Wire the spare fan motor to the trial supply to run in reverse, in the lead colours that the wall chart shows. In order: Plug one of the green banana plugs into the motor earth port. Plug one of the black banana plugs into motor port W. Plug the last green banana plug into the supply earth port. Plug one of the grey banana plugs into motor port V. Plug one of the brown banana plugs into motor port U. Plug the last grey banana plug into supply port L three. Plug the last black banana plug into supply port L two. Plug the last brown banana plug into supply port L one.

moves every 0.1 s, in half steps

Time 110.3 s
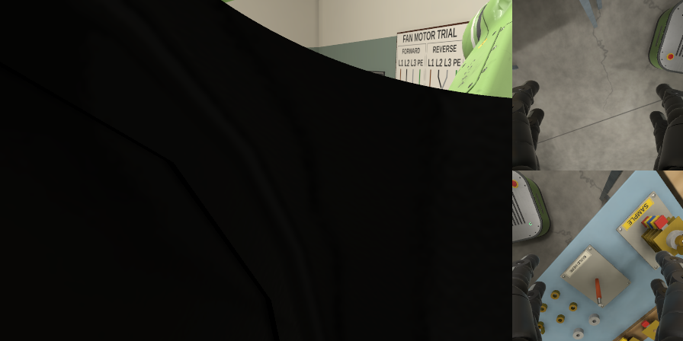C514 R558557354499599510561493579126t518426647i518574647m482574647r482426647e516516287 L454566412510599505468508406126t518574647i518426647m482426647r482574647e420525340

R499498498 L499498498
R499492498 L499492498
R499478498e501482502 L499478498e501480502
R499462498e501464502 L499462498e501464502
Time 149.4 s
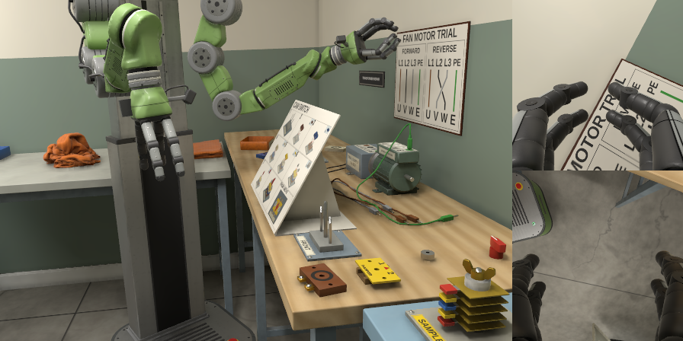C514 R454545454509600497542493410126t518426647i518574647m482574647r482426647e415504522 L599482572581468451508589455022t519519646i518481646m482481646r482518646e478533616

L519616543579500516500
L519622563577496523500
L519624580573494528500
L515620595567490530500
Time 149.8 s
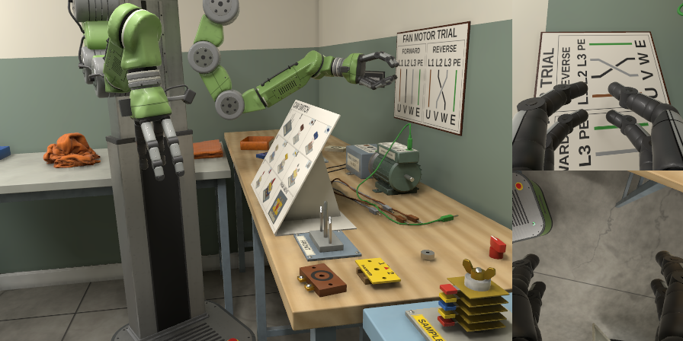C514 R454545454510599497542493410126t518426647i518574647m482574647r482426647e415504522 L604512586584515448491599514022t519519646i518481646m482481646r482518646e479532617

L510614605564488533500
L500608612560488535500
L492600618556488536500
L483594622553488538500
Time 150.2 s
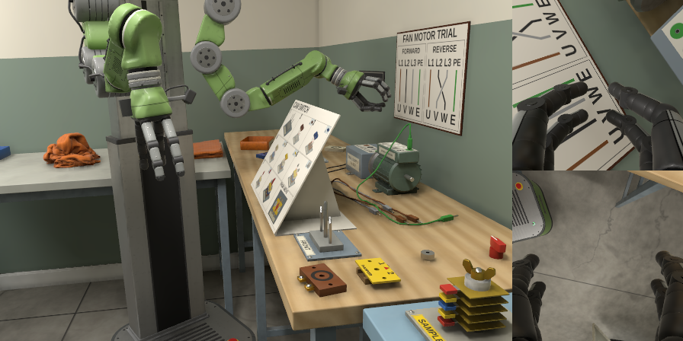C514 R454545454509599497542493410126t518426647i518574647m482574647r482426647e415504522 L603536611579553469466579551022t519519646i518481646m482481646r482518646e483531618

L474590623551488539500
L466588622548490542500
L460590618546494546500
L453600604545500551500
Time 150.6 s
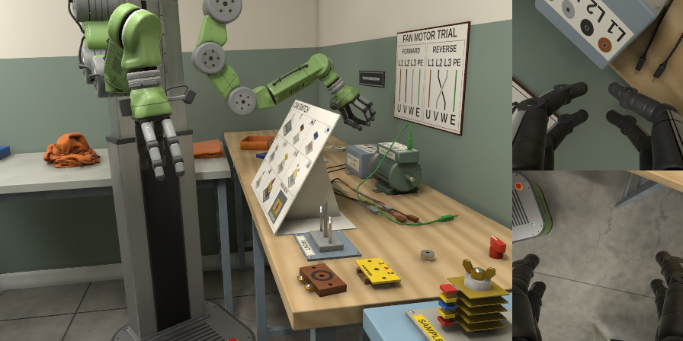C514 R454545454509599497542493410126t518426647i518574647m482574647r482426647e415504522 L595556637558581496444543570022t519519646i518481646m482481646r482518646e487529620

L448606585541506552500
L457596549529512546500
L469576518516514535500
L482542503507510520500
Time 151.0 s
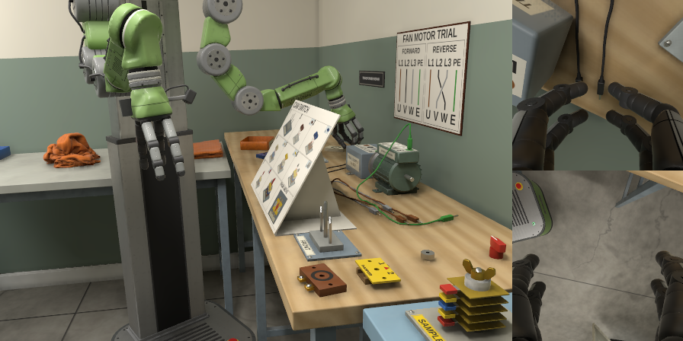C514 R455545454509600497542493410126t518426647i518574647m482574647r482426647e415504522 L587576646532594508442513581022t519519646i518481646m482481646r482518646e493529621

L492514499
hold
hold
hold
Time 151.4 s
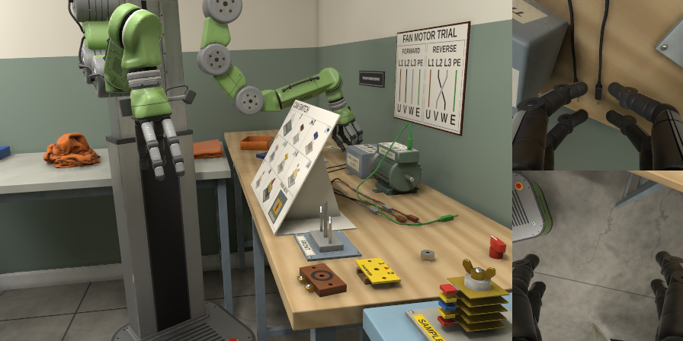C514 R454545454509599497542493410126t518426647i518574647m482574647r482426647e415504522 L586576646531595508443512581022t519519646i518481646m482481646r482518646e493529621

hold
L500500500
L502500499
hold
hold
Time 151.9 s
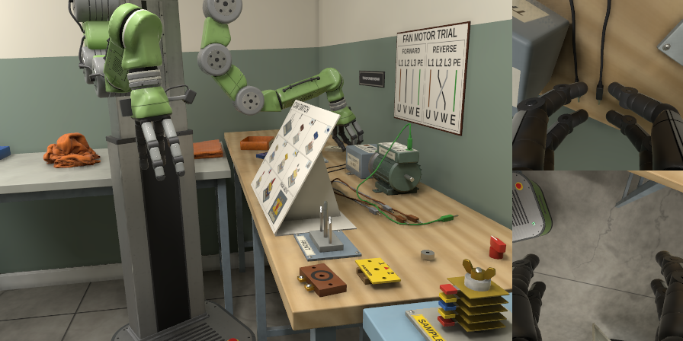C514 R455545454509600497542493410126t518426647i518574647m482574647r482426647e415504522 L587576646531595508443512581022t519519646i518481646m482481646r482518646e493529621

hold
L502510503498500511500
L509524506495502521500
L512530506493504528500
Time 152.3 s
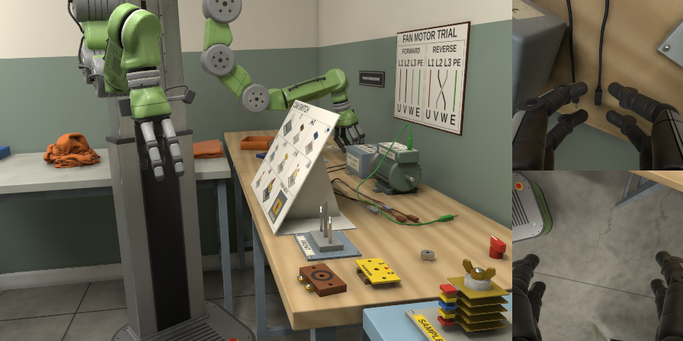C514 R454545454510599497542493410126t518426647i518574647m482574647r482426647e415504522 L588580646522597506442508581022t519519646i518481646m482481646r482518646e498528623

L509532506491504532500
L509534506492504530500
L506536505495502526500
L501532502496502515500
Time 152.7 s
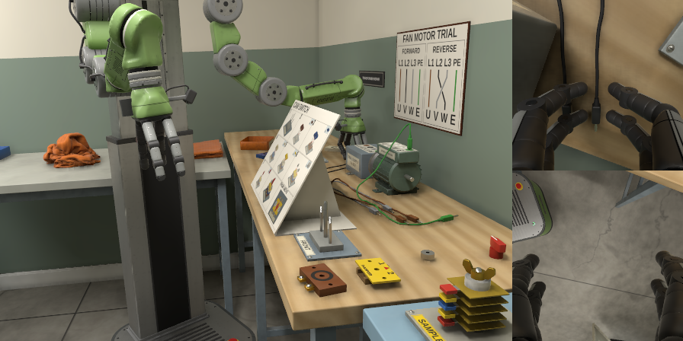C514 R455545454509600497542493410126t518426647i518574647m482574647r482426647e415504522 L589588647501600501443500582022t519519646i518481646m482481646r482518646e513523627

L498520501
L496510501500500500500
hold
hold
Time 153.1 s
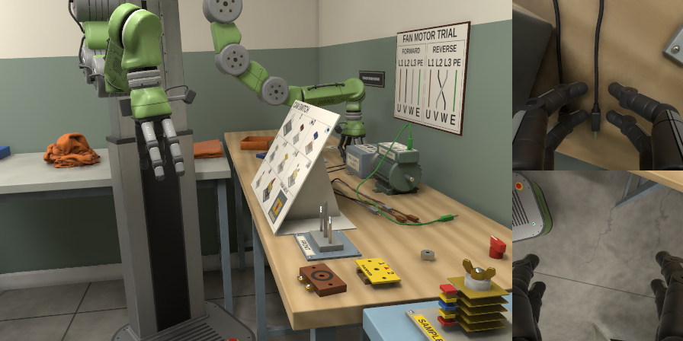C514 R454545454509599497542493410126t518426647i518574647m482574647r482426647e415504522 L589590647500600500444500583022t519519646i518481646m482481646r482518646e514523627

hold
Lt500498500i500502500m500502500r500498500
Lt500495500i500504500m500504500r500496500
Li500504500
Lt500495500i500504500m500504500r500496500
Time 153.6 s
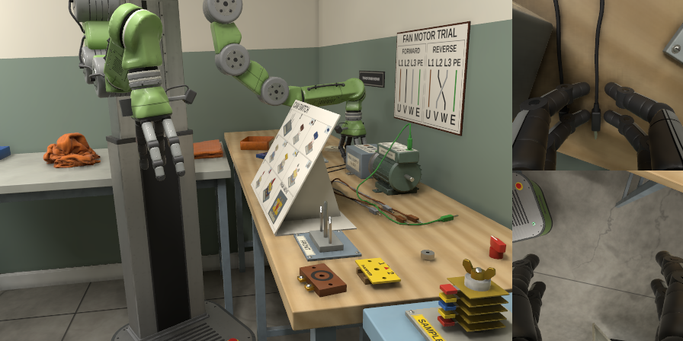C514 R455545454509600497542493410126t518426647i518574647m482574647r482426647e415504522 L589590647500600500444500583015t519515646i518484646m482484646r482516646e514523627

Lt500495500i500504500m500504500r500496500
Lt500495500i500504500m500504500r500496500
Lt500495500i500504500m500504500r500496500
Lt500495500i500504500m500499500r500501500
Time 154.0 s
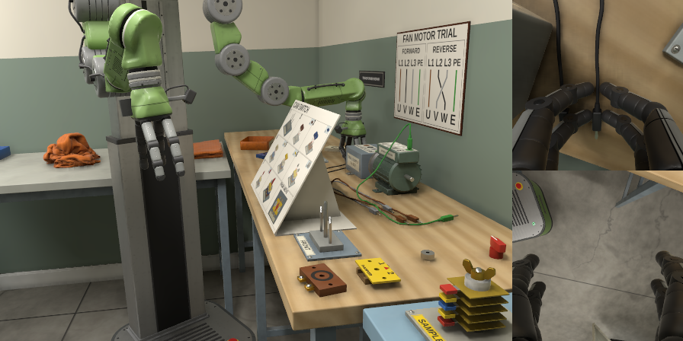C514 R455545454509600497542493410126t518426647i518574647m482574647r482426647e415504522 L589590647500600500444500583004t519508646i518488646m482487647r482513647e514523627

Lt500495500i500504500m500499500r500501500
Lt500495500i500504500
L494496499t500495500i500505500
L484480495t500494500i500506500
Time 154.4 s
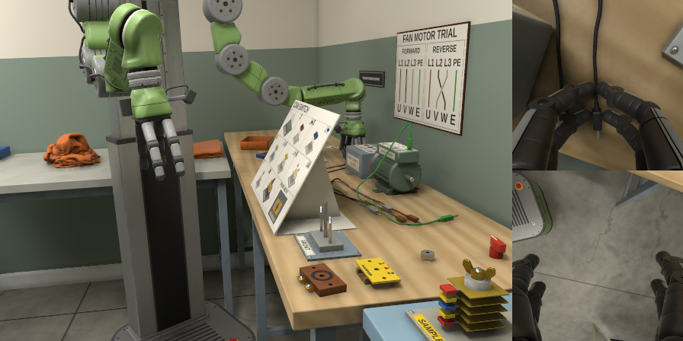C514 R455545454509600497542493410126t518426647i518574647m482574647r482426647e415504522 L588589647500600500444500583000t519505648i518490648m482486647r482514647e514523627

L472458489497498500500i500507499
L458428474487490502500i500508499
L454402457473480507500t500488494i500516492m500513495r500488495
L460394442463474510500t500473483i500537476m500534481r500467481
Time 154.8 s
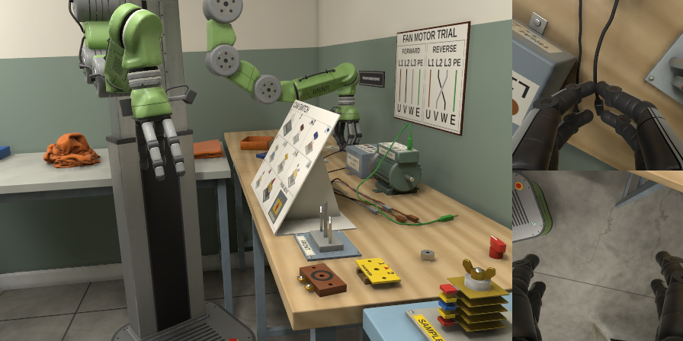C514 R454545454509600497542493410126t518426647i518574647m482574647r482426647e415504522 L581573640499599488436508576000t519504648i518491648m482492645r482508645e508521626

L470398432458472511500t500461470i500551455m500547464r500454464
L483410426455472513500t500460467i500552450m500543463r500457463
L495418419454470512500t499463468i500551451
L504428415454470512500m500541464
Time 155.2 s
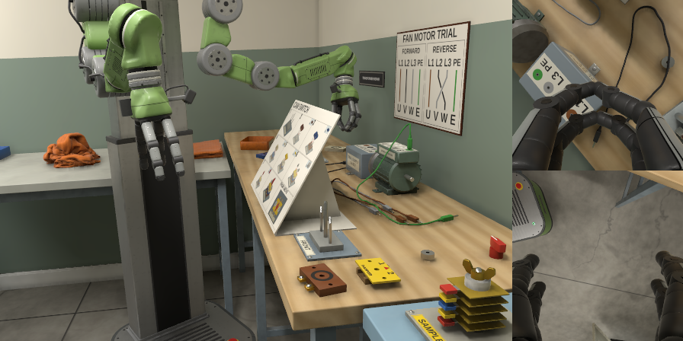C514 R455545454509600497542493410126t518426647i518574647m482574647r482426647e415504522 L578555623498591458421524556000t519500646i518492647m482496643r482504643e507510626

L510438413452470513500
L518446413452470513500t500467470
L523452413454468512500
L526460414453468510500
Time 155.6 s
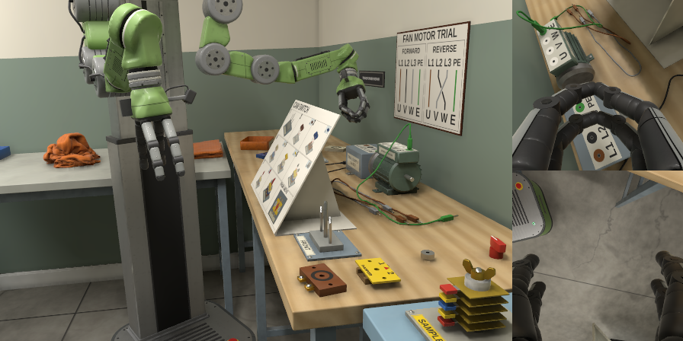C514 R455545454509600497542493410126t518426647i518574647m482574647r482426647e415504522 L583544603503573431409531528000t519501645i518493647m482496643r482504643e507505626

L529468411453468510500t500471476i500546460m500536471r500464471
L532476412453470510500t500477482i500540469m500529479r500471479
L535480412453470510500t500483488i500532478m500521486r500479486
L537488416453468510500t500488492i500523486m500512492r500487492
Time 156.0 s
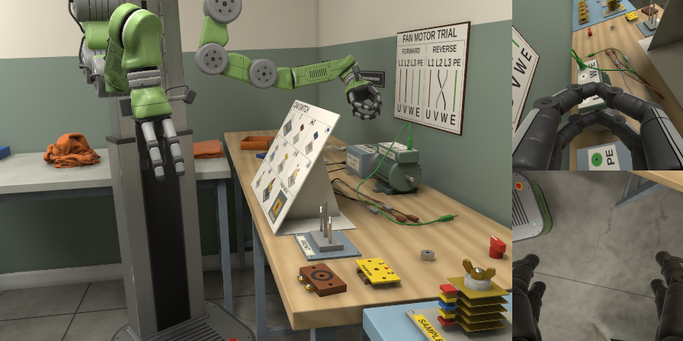C514 R455545454509600497542493410126t518426647i518574647m482574647r482426647e415504522 L590538584515548413404528498000t519503645i518494646m482495643r482505643e505508623

L537494416453466510500t500495496i500512494m500503498r500497498
L536502417454468509500t500501499i500502499m500494502r500506502
L535510420454468509500m500494502r500506502
L535518422454468509500t500506500i500497501m500491503r500509503
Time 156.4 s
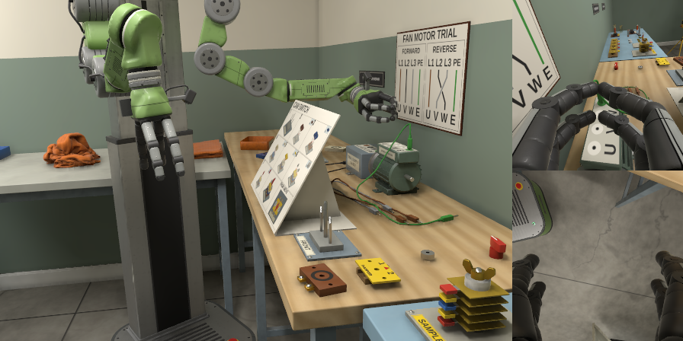C514 R454545454509600497542493410126t518426647i518574647m482574647r482426647e415504522 L599539567533520408406515470000t519507645i518493646m482490644r482510644e502514619

L532526425455468510500t500503501m500496503r500504503
L525526442464472509500t500503501i500498501m500498502
L515524459475478506500t500502501i500500501m500501501
L507514480485488503500t499500500i500501500m500504500r500497500
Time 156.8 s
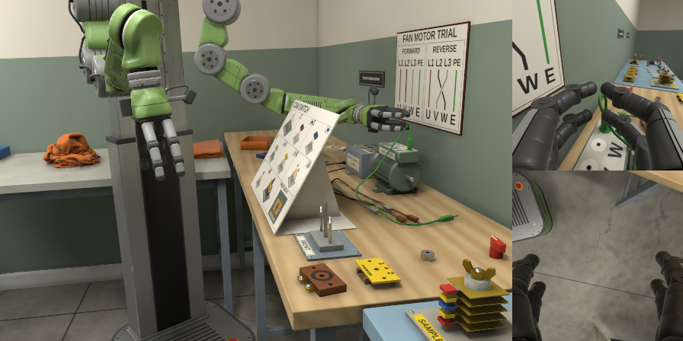C514 R455545454509600497542493410126t518426647i518574647m482574647r482426647e415504522 L604543556547503412411502453003t519510646i518491647m482486647r482513647e500520616

Li500504500m500504500r500496500
Lt500498501i500505500m500505500r500496500
Li500505500m500505500r500496500
Lt500498501i500505500m500505500r500495500
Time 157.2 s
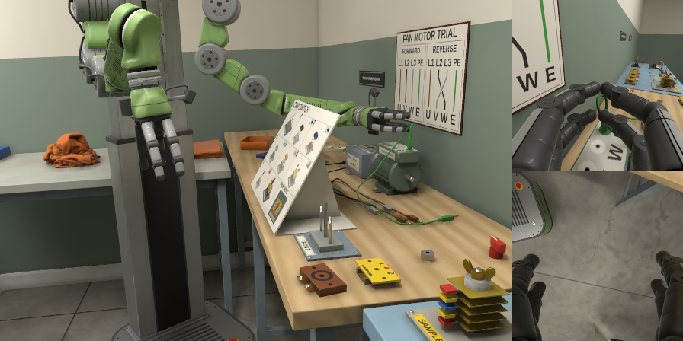C514 R454545454509599497542493410126t518426647i518574647m482574647r482426647e415504522 L604543555548500412412500452000t518510647i518495648m482491647r482509647e500520615

Lt500496500i500504499m500505500r500495500
Lt500495500m500506500r500495500
L498498507505502496500t500503499i500491498m500494499r500505499
L496498515511510495500t500510499i500486498m500488499r500511499
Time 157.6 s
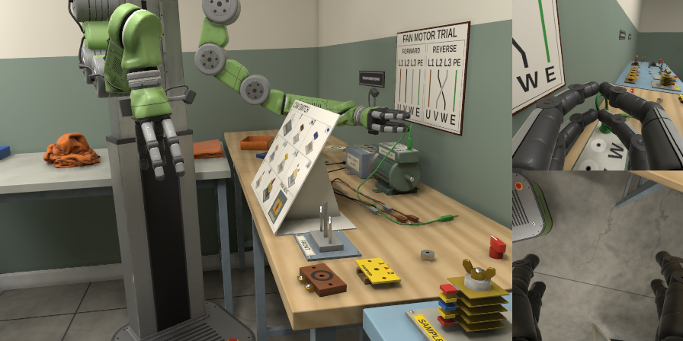C514 R454545454509600497542493410126t518426647i518574647m482574647r482426647e415504522 L604544556547502412412502453001t518509647i518493647m482492647r482508647e500520615

L492496530520518490500t500511499i500487499r500512499
L488498548528526484500m500491500r500509500
L483500562534532482500
L479502570537534483500i500498500
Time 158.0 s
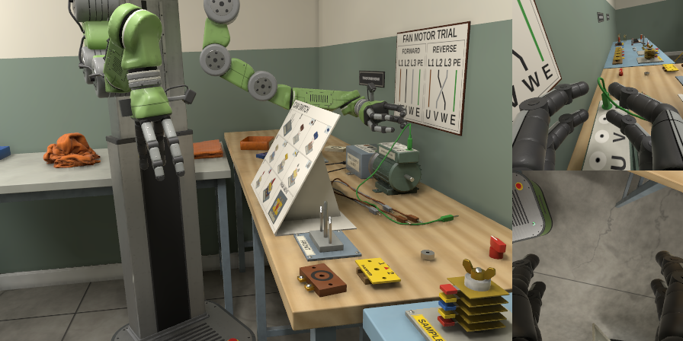C514 R454545454509600497542493410126t518426647i518574647m482574647r482426647e415504522 L601544566530517406406520473021t518519647i518482647m482481647r482519647e506518619

L478504575537534483500
L476506579537536483500
L476506582537536483500
L474506583539534482500
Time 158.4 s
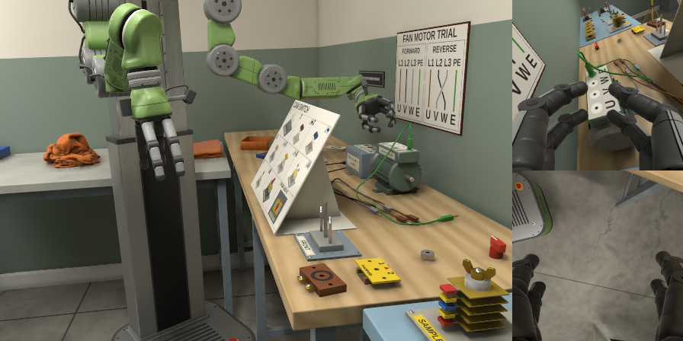C514 R455545454509600497542493410126t518426647i518574647m482574647r482426647e415504522 L596546583511539409407535504022t518519647i518481647m482481647r482519647e513513624

L474510583539534482500
L474512583537536483500
L472514583537536483500
L472516583537534483500
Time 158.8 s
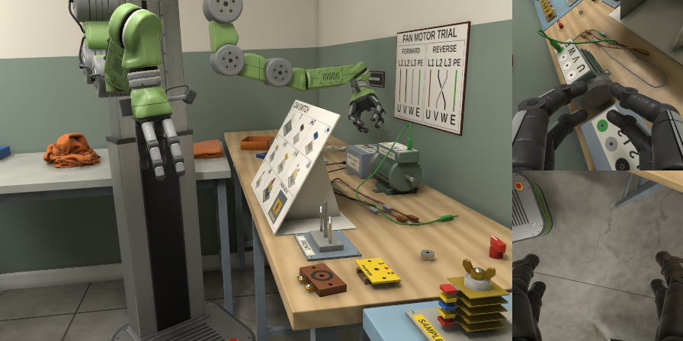C514 R455545454509600497542493410126t518426647i518574647m482574647r482426647e415504522 L591550599498559419415542532022t518519647i518481647m482481647r482519647e518508629

L473518582537534483500
L473518582539536482500
L474522579539536482500
L472526577537534483500
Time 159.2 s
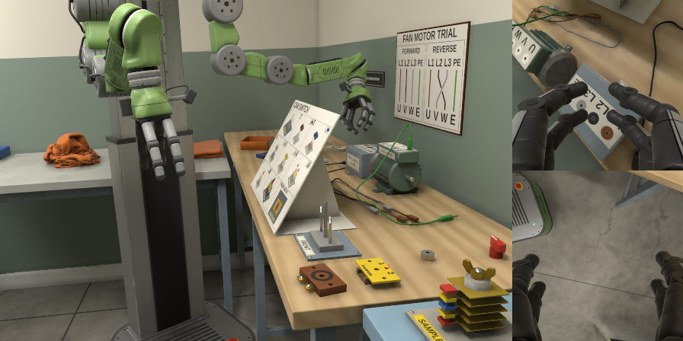C514 R455545454509600497542493410126t518426647i518574647m482574647r482426647e415504522 L586555616490579440432539562022t518519647i518481647m482481647r482519647e519506631

L473528575537534483500
L474530569537534483500e480516493
L476534565537534483500e475520489
L478538561539536482500
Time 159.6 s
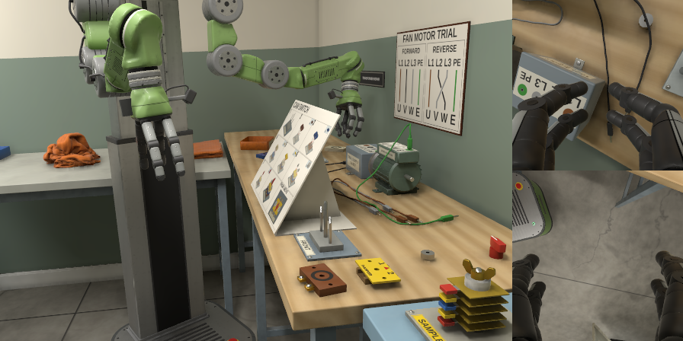C514 R455545454509600497542493410126t518426647i518574647m482574647r482426647e415504522 L580563634490594468458525587022t518519647i518481647m482481647r482519647e514509630

L481544551539536482500
L482550540536534481500
L485550531533530484500
L489544518528524487500
